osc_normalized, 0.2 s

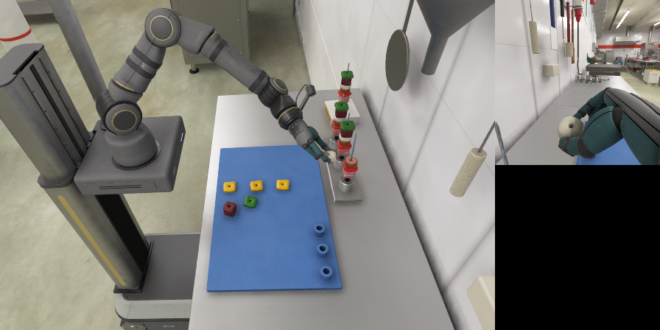R 612 -148 191, 72 -26 -64, -16 -97 20, 18, tips 13 18 104, 12 60 105, 5 37 56. Base. Camera 463 -767 794, -6 70 -71, 100 1 -7

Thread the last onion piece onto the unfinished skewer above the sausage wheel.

[0.107, 0.120, 0.177, 0.164, 0.068, 0.118, 0.92, -0.006, 0.013, -0.001, -0.001, -0.008, 0.000, 0.000, 0.000, -0.008, 0.000, 0.000, 0.000]
